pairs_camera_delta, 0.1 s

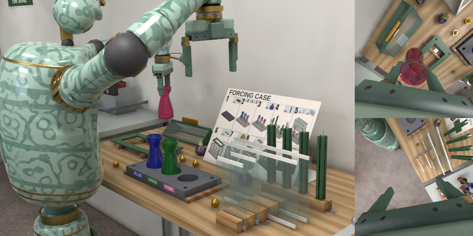R 83 -120 1126, 6 97 24, 92 -14 36, 110. L -54 -114 1940, 6 97 25, -35 26 -90, 59. Base. Camera 600, -5 -97 -24

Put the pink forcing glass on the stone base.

R: position x=+0 y=+0 z=+0 rotation rx=+0.1 ry=+0.0 rz=+0.0 | L: position x=+10 y=+6 z=-58 rotation rx=-0.4 ry=+0.1 rz=+0.1 grip=-5 | base forward=+0 left=+0 turn_left=+0.0
